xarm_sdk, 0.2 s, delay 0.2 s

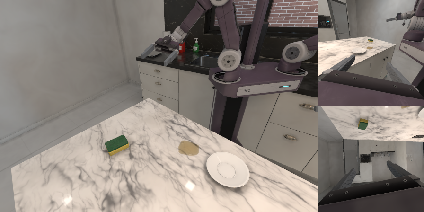R 113 -575 342, 76 -60 -23, 58 80 -17, 110. L 420 52 161, -15 -96 -25, -97 20 -16, 110. Camera 810 -612 548, -83 5 -55, 10 99 -7
right.set_servo_cartesian([112.6, -575.0, 342.2, -143.1, 73.5, 179.8])
right.set_gripper_position(850)
left.set_servo_cartesian([420.0, 51.8, 160.5, -147.1, -72.9, -133.2])
left.set_gripper_position(850)

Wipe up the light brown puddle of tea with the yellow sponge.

right.set_servo_cartesian([113.0, -575.2, 303.7, -143.1, 73.4, 179.8])
left.set_servo_cartesian([420.6, 51.9, 122.5, -147.0, -72.9, -133.2])
